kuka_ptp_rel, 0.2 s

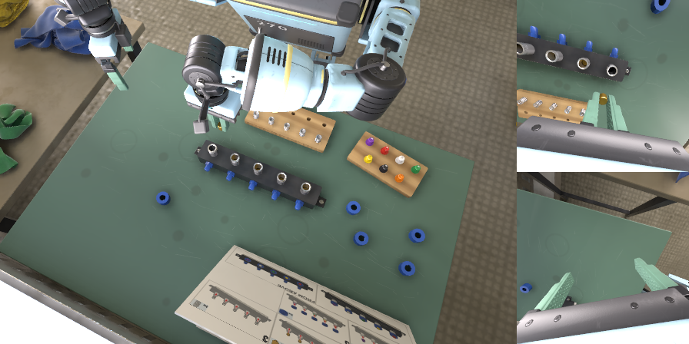R joints 156 68 -98 117 -69 103 -60, 421 -334 991, 0 0 -100, -93 -37 0, 110. L joints 137 2 -83 79 102 -100 74, 490 -58 971, 0 0 -100, -9 -100 0, 15. Torso joints 304. Base. Camera 819 156 1628, -34 -13 -93, -32 95 -1

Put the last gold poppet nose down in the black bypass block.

R: PTP_REL {A1 0.03, A2 -0.04, A3 0.02, A4 0.04, A5 0.03, A6 0.01, A7 0.08}
L: PTP_REL {A1 -0.90, A2 -3.24, A3 -0.70, A4 -8.50, A5 -1.95, A6 0.06, A7 -5.57}
L: GRIP(9.3)
